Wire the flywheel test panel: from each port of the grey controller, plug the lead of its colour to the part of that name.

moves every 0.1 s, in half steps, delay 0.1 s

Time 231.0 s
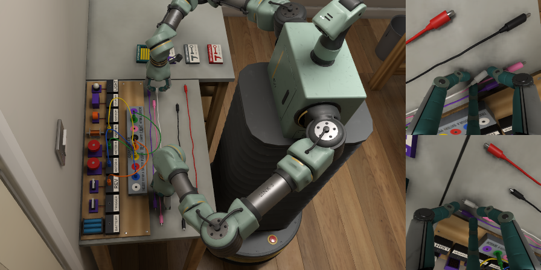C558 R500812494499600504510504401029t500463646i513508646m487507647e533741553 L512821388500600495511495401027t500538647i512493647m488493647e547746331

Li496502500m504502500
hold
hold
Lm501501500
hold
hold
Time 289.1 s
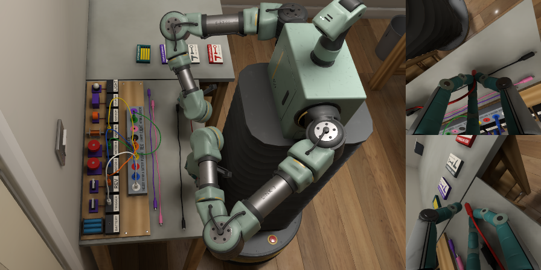C558 R529817495489562578509579439015t500468649i506504646m494503646e514741502 L537807399500600500505500400001t500512647i505495646m495496645e548745330

Rt500505501
Rt500506501
Rt500507500
Rt500509499
Rt500510498
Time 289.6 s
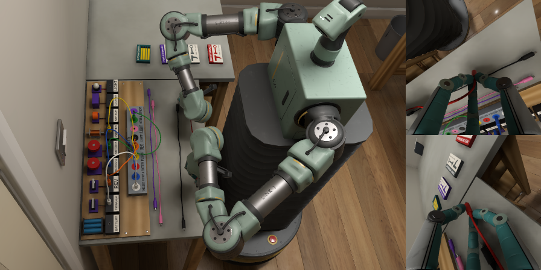C558 R529817495489562578509579439008t500477650i506504646m494503646e514741502 L537807399500600500505500400001t500512647i505495646m495496645e548745330

Rt500510498
Rt500511497i500498500m500499499
Rt500512495i499496499m500498498
Rt500506497i501499500m500499500
R503494499497500501500t500507497i493495496m507496497 L502496505
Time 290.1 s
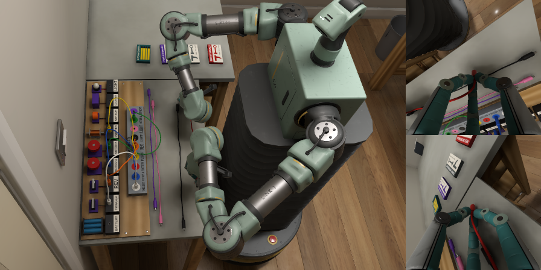C558 R529817495489562578509579439003t500488648i507505646m494504646e514741502 L537807399500600500505500400001t500512647i505495646m495496645e548745330

R501486496492500499500t500511495i487491491m513493493 L501496509
R501476492482500498500t500514493i483489488m516491489 L499496516
R502468488472500497500t500515492i485489489m514491490 L498498525
R503466484463500496500t500515492 L498498529
R503468484458500494500 L498498531
